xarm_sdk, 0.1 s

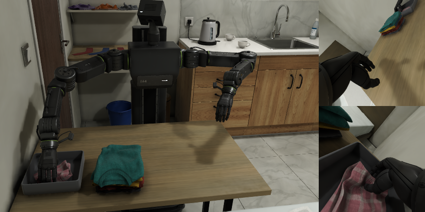R 652 -467 782, 6 -1 -100, 100 0 6, 25, tips 12 20 104, 18 58 105, 3 58 105, -11 59 102, -23 61 92. L 471 245 903, 14 -10 -99, -81 57 -17, 29, tips 12 -19 104, 18 -61 105, 3 -61 105, -11 -61 102, -23 -63 92. Base. Camera 1554 -241 1489, -89 17 -42, 17 98 2
right.set_servo_cartesian([651.9, -467.3, 781.9, 176.7, 0.3, 90.1])
right.set_gripper_position(267)
right.move_thumb(12.4, 20.5, 104.4)
right.move_index(17.6, 58.4, 105.3)
right.move_middle(3.4, 58.3, 105.0)
right.move_ring(-10.9, 59.0, 102.1)
right.move_little(-23.1, 60.6, 91.7)
left.set_servo_cartesian([471.3, 245.0, 902.6, -170.2, 0.0, -125.1])
left.set_gripper_position(309)
left.move_thumb(12.1, -18.8, 104.0)
left.move_index(17.7, -60.7, 105.3)
left.move_middle(3.2, -60.7, 105.1)
left.move_ring(-10.8, -61.3, 102.1)
left.move_little(-23.1, -62.6, 91.7)
base.move(0.0, 0.0, 0.0)

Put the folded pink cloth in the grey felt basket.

right.set_servo_cartesian([650.5, -467.3, 781.8, 177.2, 0.0, 90.1])
right.set_gripper_position(302)
right.move_thumb(12.5, 18.0, 104.5)
right.move_index(17.6, 59.7, 105.3)
right.move_middle(3.4, 60.0, 105.0)
right.move_ring(-10.9, 60.6, 102.1)
right.move_little(-23.0, 62.2, 91.7)
left.set_servo_cartesian([471.2, 245.1, 902.6, -170.2, 0.1, -125.1])
left.set_gripper_position(310)
left.move_thumb(12.2, -18.6, 104.0)
left.move_index(17.6, -60.7, 105.3)
left.move_middle(3.3, -60.3, 105.0)
left.move_ring(-10.8, -60.9, 102.0)
left.move_little(-23.1, -62.3, 91.7)
base.move(-0.2, 0.0, 0.0)
